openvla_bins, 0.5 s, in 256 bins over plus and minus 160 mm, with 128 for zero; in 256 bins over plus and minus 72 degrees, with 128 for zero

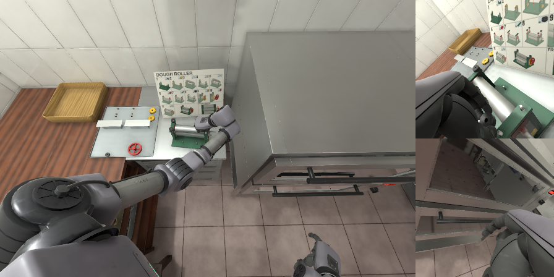R 369 411 600, 0 45 89, 69 -65 33, 62, tips 15 -6 124, 25 99 125, 5 44 74, -11 40 66, -27 37 59. L -21 -53 888, 0 46 89, 94 30 -16, 18, tips 15 -29 124, 22 -62 125, 5 -62 125, -12 -43 55, -28 -40 50. Base. Head 43 63. Camera 939, 0 -45 -89

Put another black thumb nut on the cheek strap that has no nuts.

128 128 128 128 128 128 166 128 128 128 128 128 128 128 128 128 128 128 128 128 128 128 136 135 138 129 129 130 5 128 128 128 128 128 128 128 128 128 128 128 128 128 128 128 128 128 128 128 128
